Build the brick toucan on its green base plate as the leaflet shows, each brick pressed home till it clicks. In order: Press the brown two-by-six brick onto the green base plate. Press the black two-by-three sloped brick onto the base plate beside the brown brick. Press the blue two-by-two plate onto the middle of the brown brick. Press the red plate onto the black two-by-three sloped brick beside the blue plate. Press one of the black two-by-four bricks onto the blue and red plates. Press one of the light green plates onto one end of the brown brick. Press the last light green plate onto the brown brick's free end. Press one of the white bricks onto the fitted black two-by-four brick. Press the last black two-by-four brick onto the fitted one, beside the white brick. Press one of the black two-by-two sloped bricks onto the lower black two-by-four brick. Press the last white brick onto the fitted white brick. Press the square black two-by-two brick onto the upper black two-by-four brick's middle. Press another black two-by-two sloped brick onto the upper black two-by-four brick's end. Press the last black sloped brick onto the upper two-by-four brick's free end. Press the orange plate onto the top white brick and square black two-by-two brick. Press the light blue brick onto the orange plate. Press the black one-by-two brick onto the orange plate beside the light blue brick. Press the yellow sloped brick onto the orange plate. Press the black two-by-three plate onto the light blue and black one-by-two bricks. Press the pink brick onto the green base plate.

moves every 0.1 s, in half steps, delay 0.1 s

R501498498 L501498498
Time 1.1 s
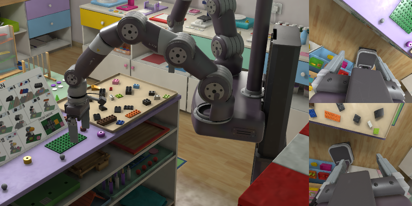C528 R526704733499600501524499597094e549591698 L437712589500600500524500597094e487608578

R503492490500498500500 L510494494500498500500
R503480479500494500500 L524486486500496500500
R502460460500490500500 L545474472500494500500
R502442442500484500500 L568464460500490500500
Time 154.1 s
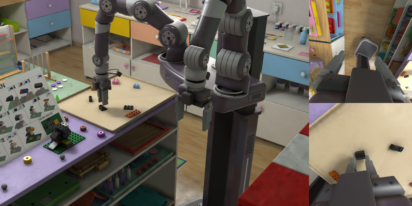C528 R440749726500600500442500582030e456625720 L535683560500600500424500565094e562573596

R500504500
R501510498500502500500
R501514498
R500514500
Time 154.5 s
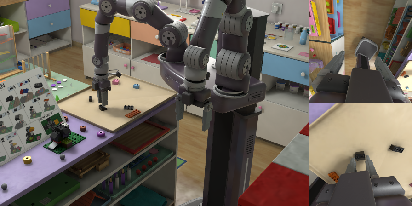C528 R439751726500600500443500582030e455626720 L535683560500600500424500565094e562573596

hold
R503500499
R503498499500500500483
hold
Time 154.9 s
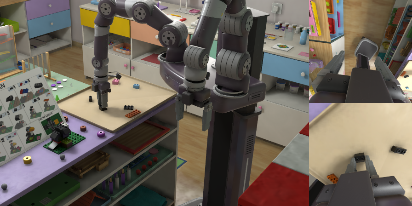C528 R439753726500600500443500582030e455628720 L535683561500600500424500564094e562573596

hold
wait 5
R504498497
hold
hold
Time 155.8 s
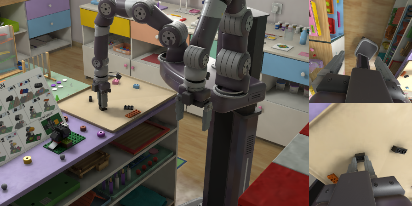C528 R439753726500600500443500582024e455628720 L535683560500600500424500564094e562573596

hold
R501474498
R499450497
R495436488500492500500
R488436475500482500500
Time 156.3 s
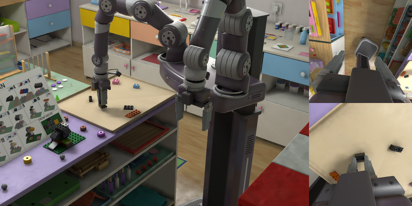C528 R439747726500600500443500582024e456623719 L535683561500600500424500564094e562573596

R482454463500472500500
R476476453500466500500
R473486449500464500500
R471486450498462499500
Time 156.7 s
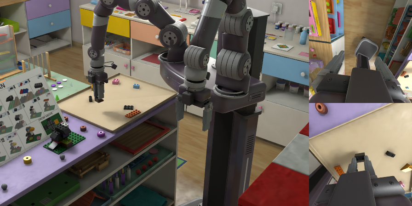C528 R435738718500600501428500570024e457615711 L535683560500600500424500564094e562573596

R472486451497462501500
R473486449499464502500
R473484449499464502500
R473484449500462500500
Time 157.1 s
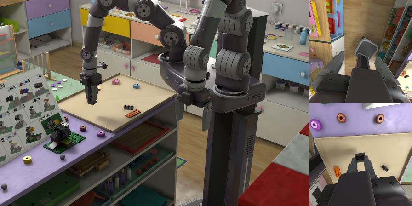C528 R428735707500600500411500546024e455614702 L535683560500600500424500565094e562573596

R473484449500462500500
R473486449498464499500
R475486450497464501500
R475484450499464502500
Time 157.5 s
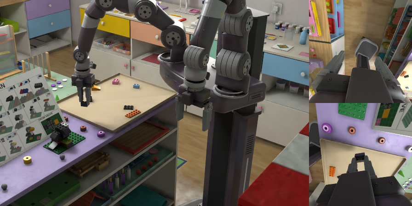C528 R422732695500600501402500519024e454613694 L535683560500600500424500565094e562573596

R472484451499464502500
R473486449498462499500
R473486449498462499500
R473484449500464500500
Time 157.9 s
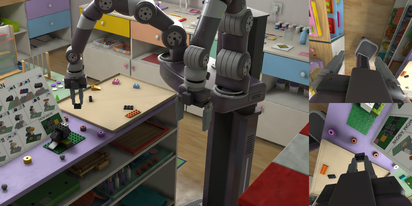C528 R416729684500600500400500490024e454614686 L535683560500600500424500565094e562573596

R472484451499464502500
R472484451499464502500
R473486449500464500500
R473486449500464500500
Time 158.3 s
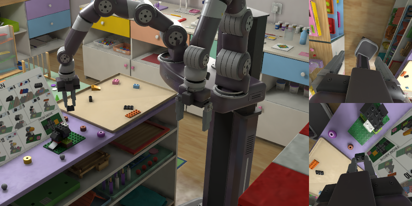C528 R409726672500600500407500463024e453615680 L535683560500600500424500565094e562573596

R473486449497462501500
R472484451497462501500
R472484451499464502500
R472488451499464502500
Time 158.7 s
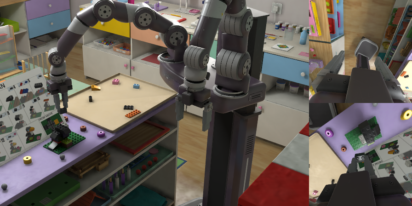C528 R403723661500600500422500438024e452619673 L535683560500600500424500565094e562573597

R478504456499468502500
R482518463499474502500
R490532481499486502500
R498538495
